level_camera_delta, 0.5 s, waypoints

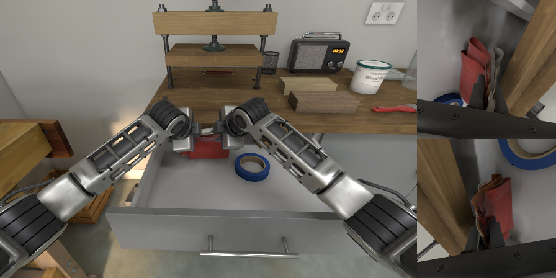R 32 358 525, -29 71 64, 6 68 -73, 10. L -48 359 519, 19 71 68, -5 -68 73, 10. Base. Head 0 35. Camera 472, 0 57 82, 100 0 0

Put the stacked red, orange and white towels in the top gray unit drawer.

R503561449495499499495 L503561449495501499495 B500500500
